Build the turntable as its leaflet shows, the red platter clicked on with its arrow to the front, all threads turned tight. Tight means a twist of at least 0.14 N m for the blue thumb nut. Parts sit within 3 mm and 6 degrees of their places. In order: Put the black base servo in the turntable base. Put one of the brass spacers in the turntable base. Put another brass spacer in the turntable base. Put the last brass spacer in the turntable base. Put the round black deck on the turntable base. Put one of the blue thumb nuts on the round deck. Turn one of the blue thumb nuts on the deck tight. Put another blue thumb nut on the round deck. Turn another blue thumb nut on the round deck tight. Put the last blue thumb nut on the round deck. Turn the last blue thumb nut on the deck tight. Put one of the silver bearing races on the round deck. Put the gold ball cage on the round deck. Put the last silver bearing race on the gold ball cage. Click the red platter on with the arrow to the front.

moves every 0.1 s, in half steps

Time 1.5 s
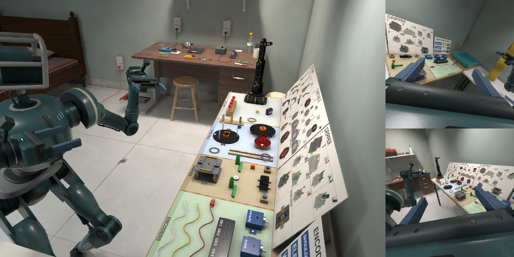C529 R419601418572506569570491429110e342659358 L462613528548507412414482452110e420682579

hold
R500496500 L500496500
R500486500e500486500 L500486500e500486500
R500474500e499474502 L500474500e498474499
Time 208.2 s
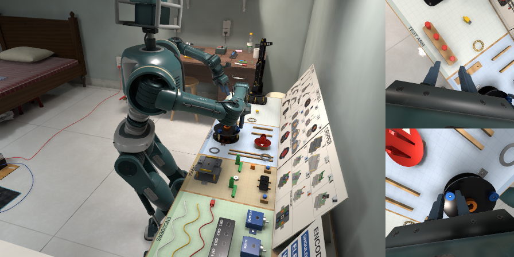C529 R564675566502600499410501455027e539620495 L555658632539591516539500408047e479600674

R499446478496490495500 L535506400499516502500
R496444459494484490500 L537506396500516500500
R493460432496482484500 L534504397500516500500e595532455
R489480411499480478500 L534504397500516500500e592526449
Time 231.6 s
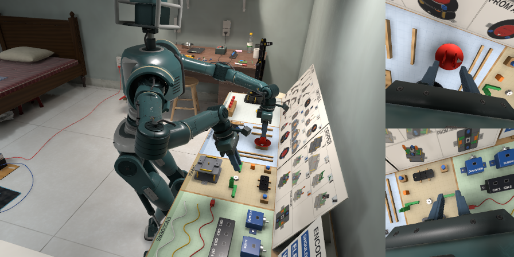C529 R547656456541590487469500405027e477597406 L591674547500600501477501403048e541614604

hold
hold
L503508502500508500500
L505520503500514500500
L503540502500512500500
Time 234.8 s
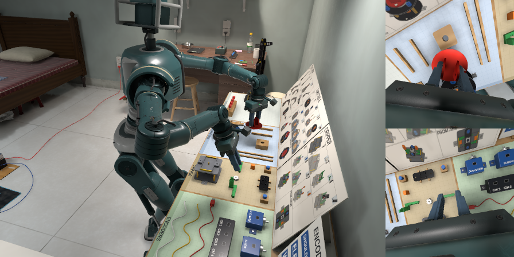C529 R547656456541590487469500405027e477597406 L578665555501600500416501446032e540610619

L450498527502538501500
L450500527500538500500
L451500525500536500500
L451500525500536500500
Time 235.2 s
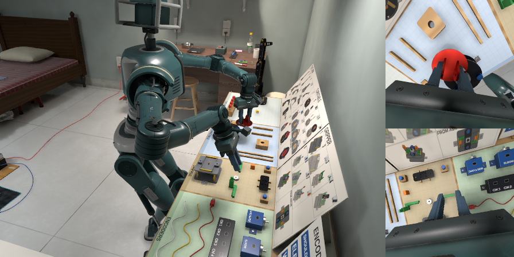C529 R547656456541590487469500405027e477597406 L567665560501600500404501473032e536610628

L451500525501536503500
L450500527501538503500
L450500527500538500500
L454500524500536500500
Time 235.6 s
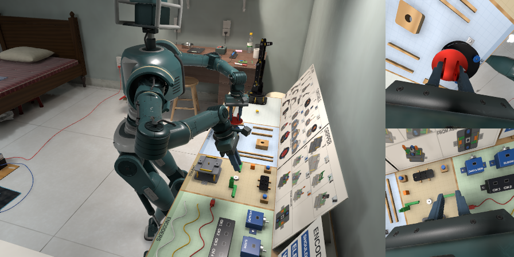C529 R547656456541590487469500405027e477597406 L556665566501600500400501501032e532610637

L460502521502536501500
L467512518502534501500
L474522513500530500500
L484522507500522500500
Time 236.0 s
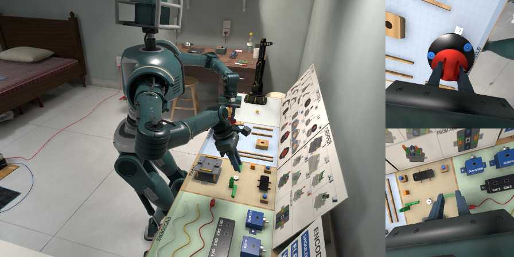C529 R547656456541590487469500405027e477597406 L549668570500600500403500525032e528611642

L494518503500514500500
L500510500500508500500
L500504500
L500500500
hold
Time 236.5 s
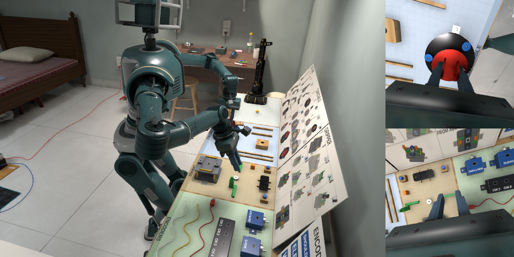C529 R547656456541590487469500405027e477597406 L549670570500600500405500531032e528612642

hold
L500504500
L499508502
L499508502
L500506500
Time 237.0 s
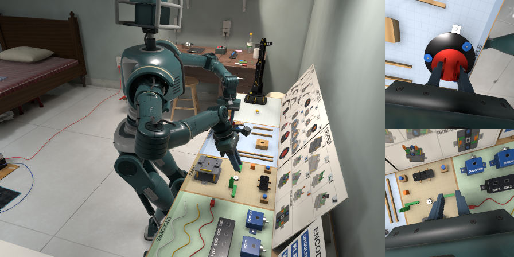C529 R547656456541590487469500405027e477597406 L549672570500600500405500530032e528612642

L500504500
hold
hold
L500512500
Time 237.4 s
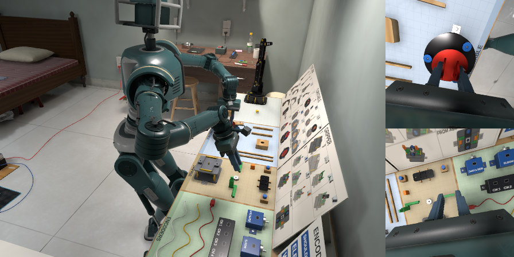C529 R547656456541590487469500405027e477597406 L549672570500600500405500530032e528613642

L500522500
L500522500
L500518500
L500520500
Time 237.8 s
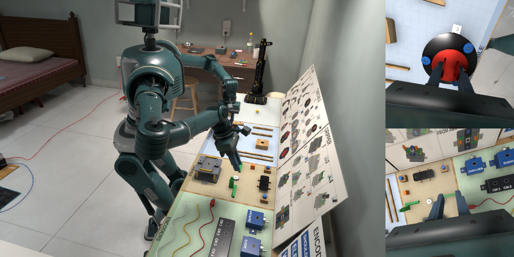C529 R547655456541590487469500405027e477597406 L549675570500600501405500530032e527614642

L500526500
L500526500
hold
hold
L500512500
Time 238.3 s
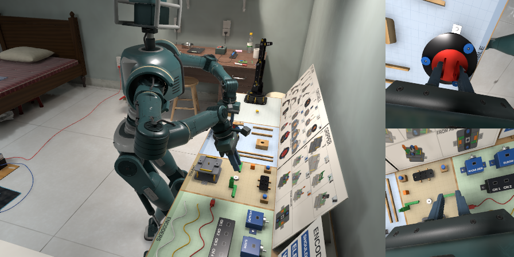C529 R547656456541590487469500405027e477597406 L549676570500600501405500530032e527614642

L500500500
L500494500
L500488500
L500488500
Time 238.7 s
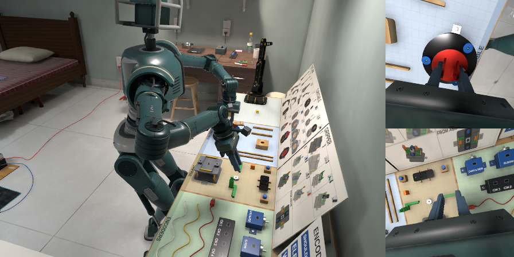C529 R547656456541590487469500405027e477597406 L549675570500600500405500530032e527614642

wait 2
L500500500500500500500
L500504500
L500506500
L500504500500500500512
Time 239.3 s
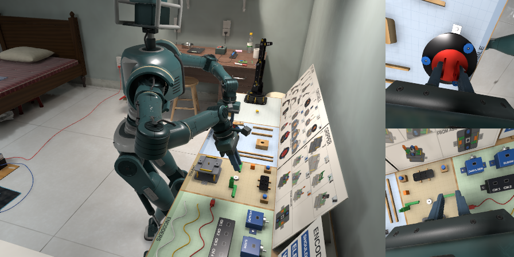C529 R547655456541590487469500405027e477597406 L549675570500600500405500530032e527614642

hold
hold
hold
L500498500
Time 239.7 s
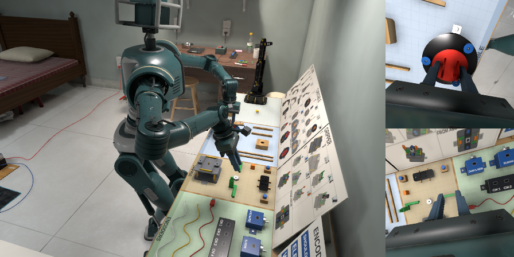C529 R547656456541590487469500405027e477597406 L549675570500600500405500530044e527614642

L500476500e503482502
L499450502
L503434511499494497500
L507432520498488492500
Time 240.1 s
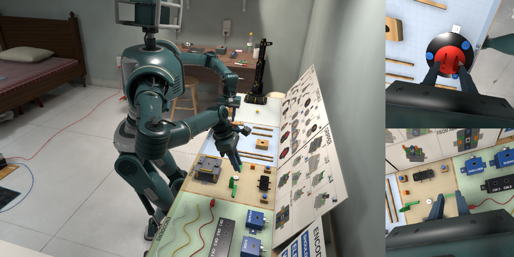C529 R547656456541590487469500405027e477597406 L549666571501600500404501529044e527609644

L515442534495480485500
L520456549495472481500
L522462554494470478500
L521462551494470478500
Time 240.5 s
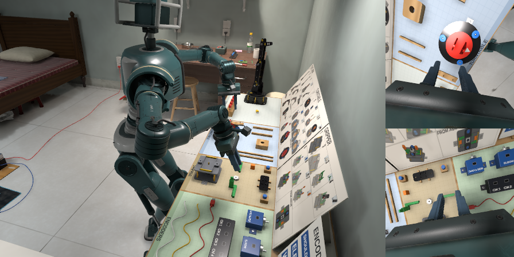C529 R547656456541590487469500405027e477597406 L553655580515599497402515510044e520604653

L520466549493470480500
L520468546494474483500
L514476536496480486500
L510484522499486490500
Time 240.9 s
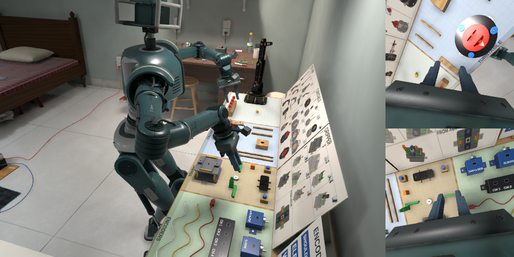C529 R547656456541590487469500405027e477597406 L557648590529596497405529490044e511602661

L506492510
hold
L499500502500500500500
hold
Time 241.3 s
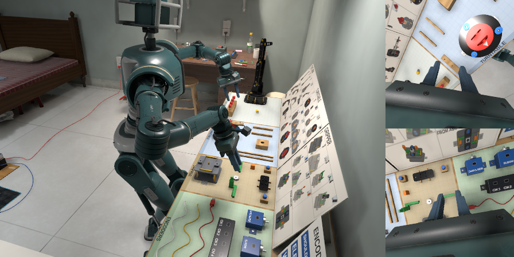C529 R547656456541590487469500405027e477597406 L558647591531595498406530487044e510601661

hold
hold
hold
hold
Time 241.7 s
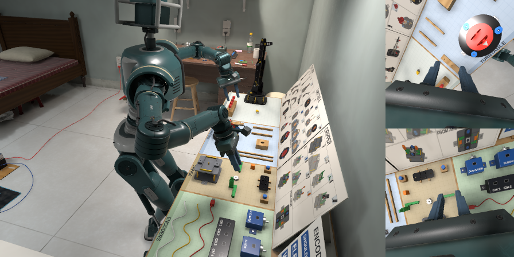C529 R547656456541590487469500405027e477597406 L558647591531595498406530487044e510601662

hold
hold
hold
hold
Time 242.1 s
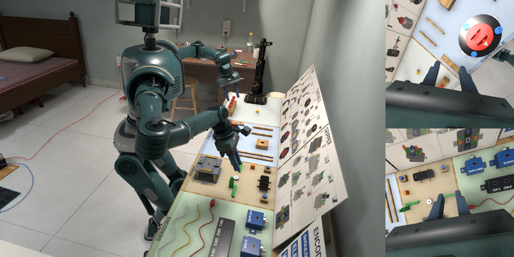C529 R547656456541590487469500405027e477597406 L558647591531595498406530487044e510601662

done
